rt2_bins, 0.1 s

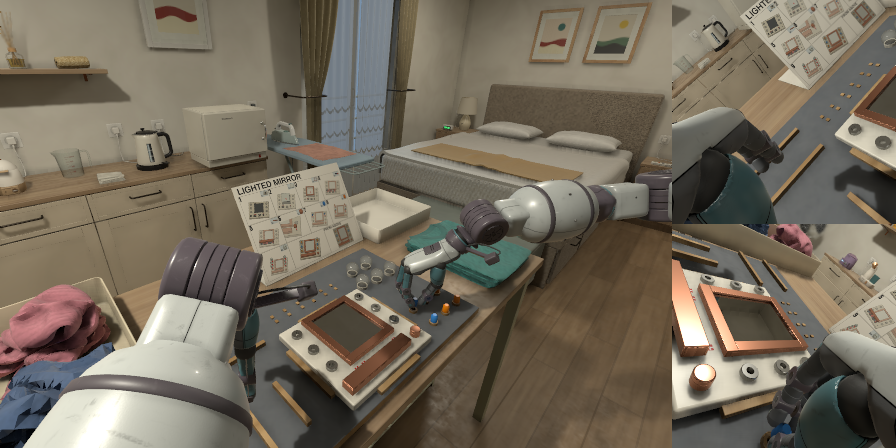R 616 -182 59, 5 4 -100, 74 67 7, 5, tips 22 43 153, 34 69 154, 9 67 154. L 648 277 172, 0 0 -100, -94 34 0, 119, tips 21 12 152, 30 -128 154, 6 -128 154. Base. Camera 259 440 599, 65 -62 -44, -68 -73 2

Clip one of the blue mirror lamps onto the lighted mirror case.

0 136 140 133 128 128 128 255 128 128 128 128 128 128 128 128 128 128 128 128 128 128 128 0 128 128 128 128 128 128 128 128 128 128 128 128
